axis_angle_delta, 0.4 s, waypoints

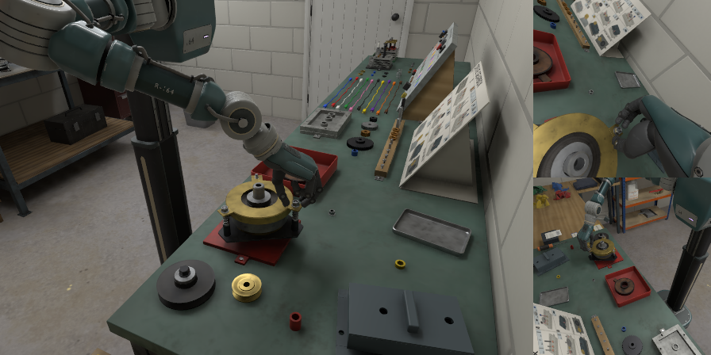R 504 -274 122, 0 0 -100, 85 53 0, 21, tips 15 29 124, 24 65 126, 6 65 125, -10 41 66, -21 39 60. Base. Camera 713 -849 534, -37 78 -51, 91 42 -2

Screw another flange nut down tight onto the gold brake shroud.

position: 0.1 0.0 0.0; rotation: 0.00 0.00 1.00 23.2; gripper: 2.1; thumb: 0.0 0.0 0.0; index: 0.0 -0.1 -0.1; middle: 0.0 0.0 0.0; ring: 0.0 0.0 -0.1; little: 0.0 -0.1 0.0
base: 0.0 0.0 0.0
